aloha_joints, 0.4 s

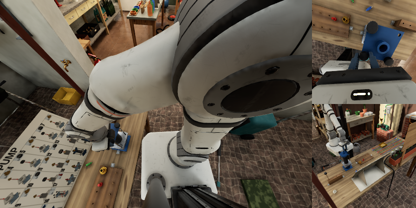R joints -82 6 131 0 43 164, 111 356 269, 0 0 -100, 99 13 0, 30. Torso joints 532. Base. Camera -9 146 788, 52 -3 -85, -5 -100 0
[-1.427, 0.105, 2.282, 0.004, 0.758, 2.865, 0.27, 0.532, 0.000, 0.000, 0.000]

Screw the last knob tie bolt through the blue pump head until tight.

[-1.427, 0.096, 2.277, 0.004, 0.772, 2.873, 0.37, 0.532, 0.000, 0.000, 0.000]
